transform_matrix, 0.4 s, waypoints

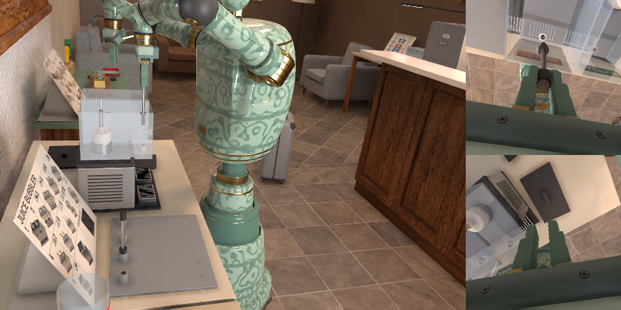R 363 -378 432, 0 0 -100, -57 -82 0, 15. L 366 -22 434, -1 0 -100, -24 -97 0, 16. Base. Camera 815 1262 762, -50 -78 -38, -86 50 10
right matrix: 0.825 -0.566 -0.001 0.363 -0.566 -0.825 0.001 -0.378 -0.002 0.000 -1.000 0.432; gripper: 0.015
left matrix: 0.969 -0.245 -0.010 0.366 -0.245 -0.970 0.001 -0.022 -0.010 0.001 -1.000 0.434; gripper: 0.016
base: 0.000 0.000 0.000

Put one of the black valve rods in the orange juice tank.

right matrix: 0.825 -0.566 -0.001 0.363 -0.566 -0.825 0.001 -0.379 -0.001 0.000 -1.000 0.432
left matrix: 0.967 -0.254 -0.001 0.363 -0.254 -0.967 0.001 -0.020 -0.002 -0.001 -1.000 0.375; gripper: 0.000
